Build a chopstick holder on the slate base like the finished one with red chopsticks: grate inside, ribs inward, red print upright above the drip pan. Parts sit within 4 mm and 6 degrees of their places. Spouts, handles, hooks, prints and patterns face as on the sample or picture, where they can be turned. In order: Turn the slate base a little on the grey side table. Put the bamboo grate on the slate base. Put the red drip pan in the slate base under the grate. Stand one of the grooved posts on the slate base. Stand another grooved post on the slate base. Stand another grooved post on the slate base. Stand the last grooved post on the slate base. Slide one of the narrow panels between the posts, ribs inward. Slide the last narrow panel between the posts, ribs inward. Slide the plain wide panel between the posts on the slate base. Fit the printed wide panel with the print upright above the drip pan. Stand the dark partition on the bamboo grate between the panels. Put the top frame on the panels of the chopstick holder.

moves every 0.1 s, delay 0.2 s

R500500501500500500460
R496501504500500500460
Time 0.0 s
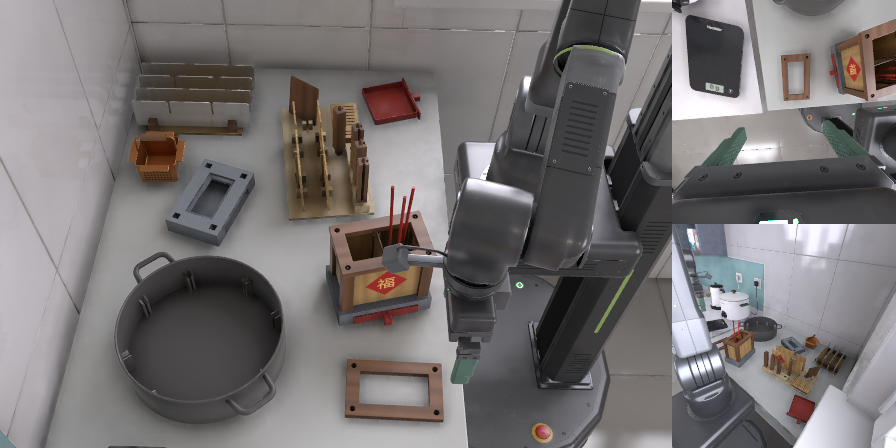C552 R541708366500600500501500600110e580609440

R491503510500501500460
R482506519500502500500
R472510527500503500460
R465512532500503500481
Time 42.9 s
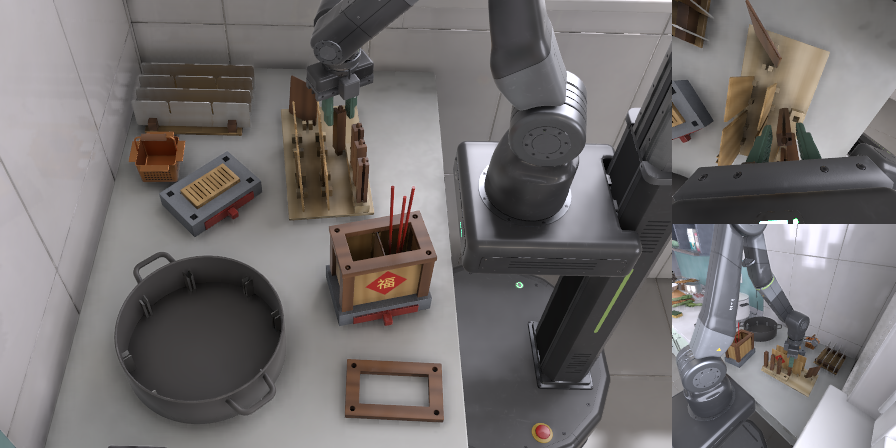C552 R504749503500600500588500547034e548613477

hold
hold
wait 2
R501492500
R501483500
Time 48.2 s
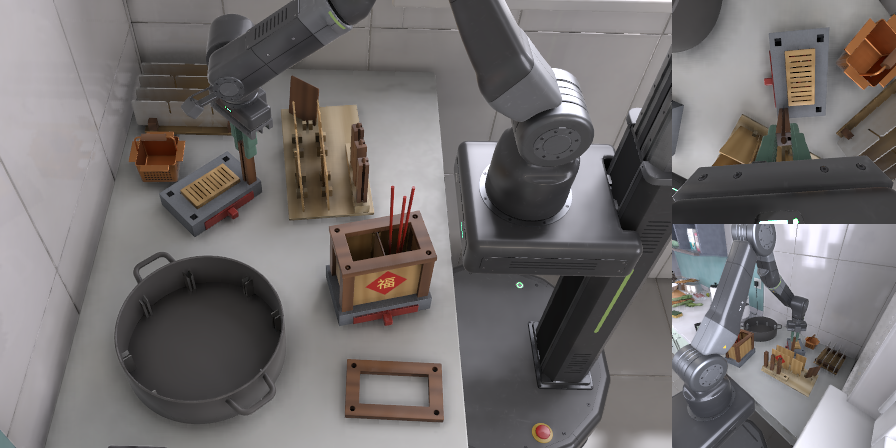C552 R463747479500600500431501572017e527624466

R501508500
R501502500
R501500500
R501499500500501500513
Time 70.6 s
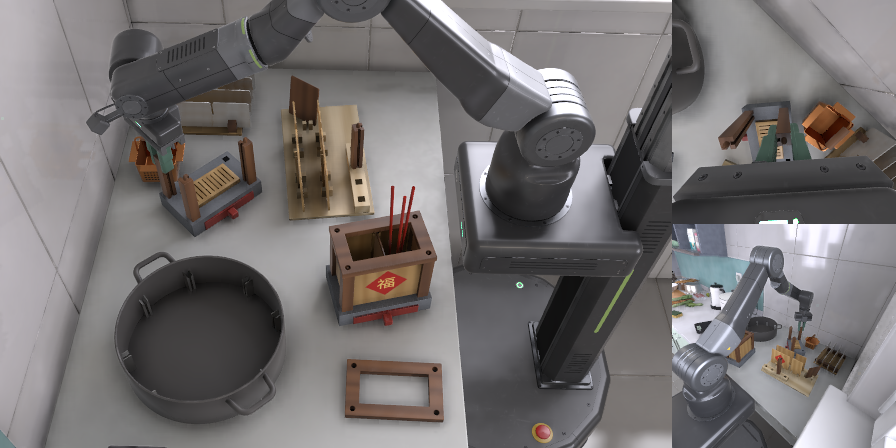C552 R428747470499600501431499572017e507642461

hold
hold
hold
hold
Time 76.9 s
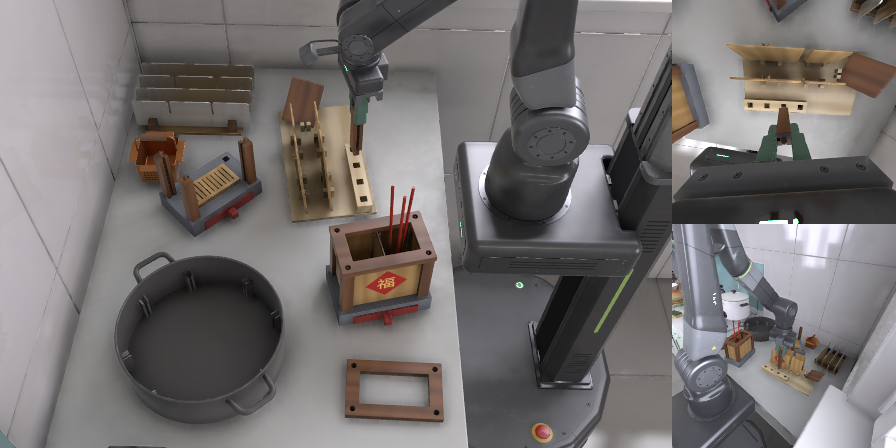C552 R512734491500600500473500596017e567607470

R464470501500518500500
R457481501500522499500
R453489502500524500500
R451495502500525500500
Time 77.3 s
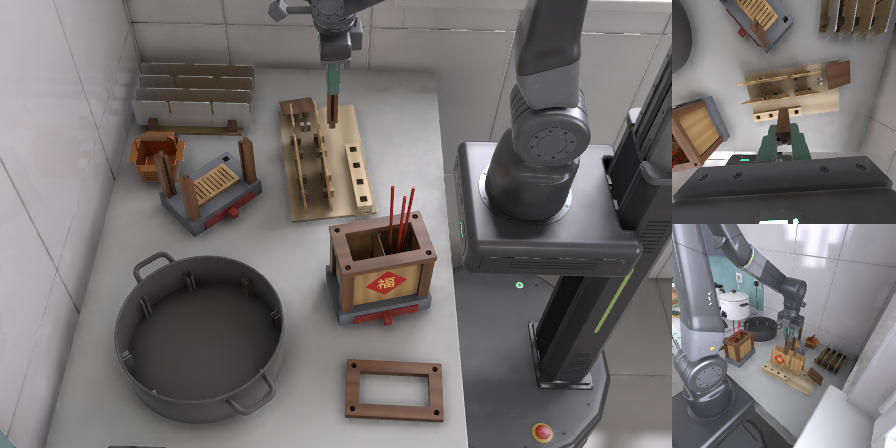C552 R499718491500600500496500600017e572606469

R451499502500525500500
R451502501500525501500
R452504501500525501500
R454510502500524501500
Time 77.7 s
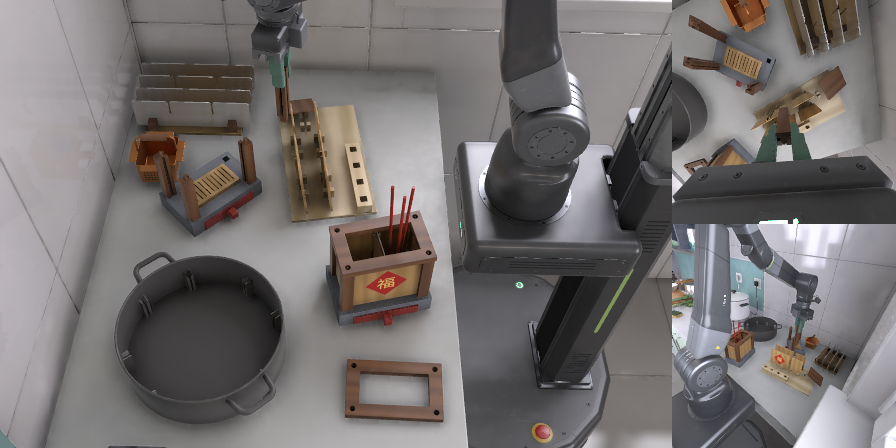C552 R477717492501600500534500594017e555610471

R457518502500522501500
R466529501500518501500
R476537501500513501500
R486537500500508500500
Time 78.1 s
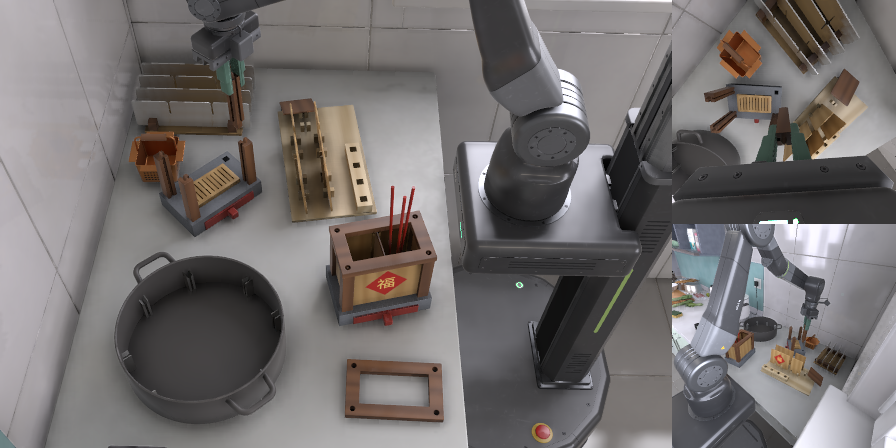C552 R456723492501600500565500576017e536618471

R494532500500504500500
R499522500
R502513500
R502505500
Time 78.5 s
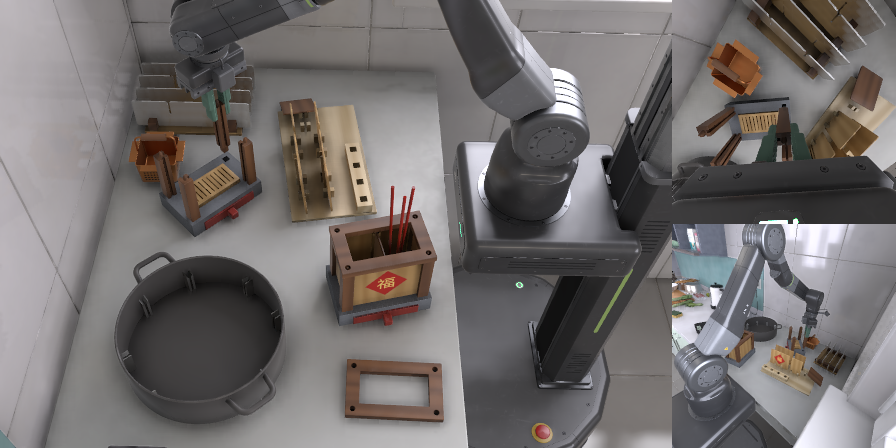C552 R451739492501600499573500569017e524626472

R501502500
hold
hold
hold
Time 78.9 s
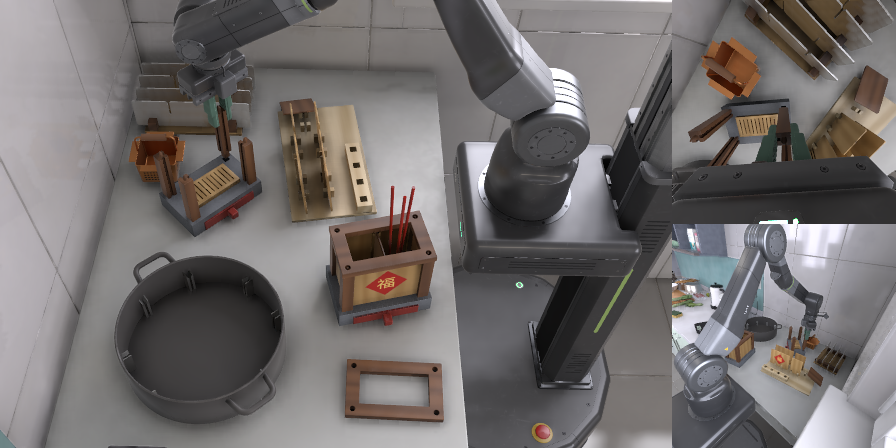C552 R451741492501600499572500569017e522627472

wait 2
R501498500
hold
R502499499
hold
R501499500
hold
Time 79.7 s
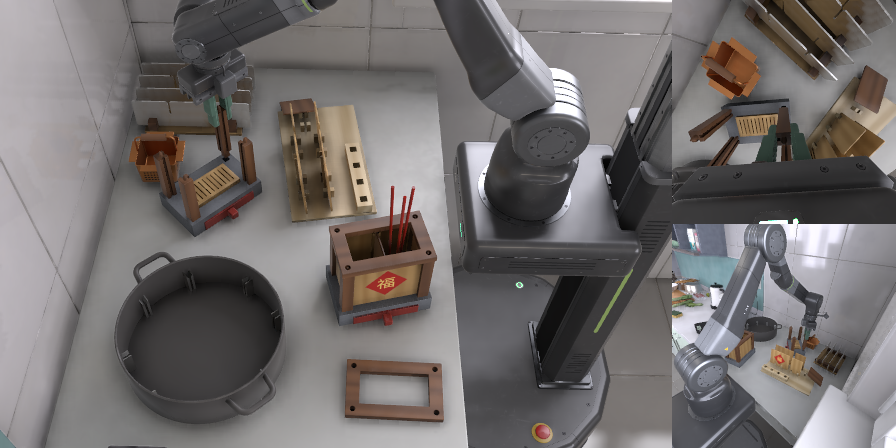C552 R451741492501600499572500569017e522627472

R501502499501500501500
R501504499
R501504499
R501504499
R501504500
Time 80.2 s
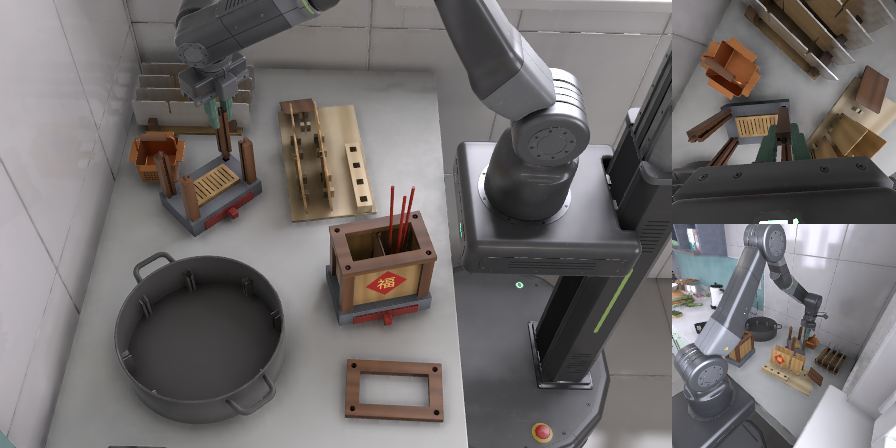C552 R451742492500600500572500569017e522627472

R501503500
R501502500
hold
hold
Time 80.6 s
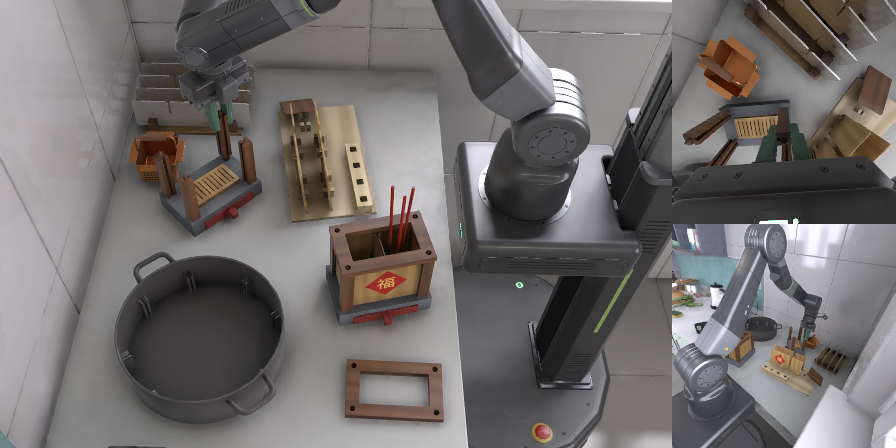C552 R451744492500600500572500569017e521628472

R501510500
R501517500
R501524500
R501528500
R501526500
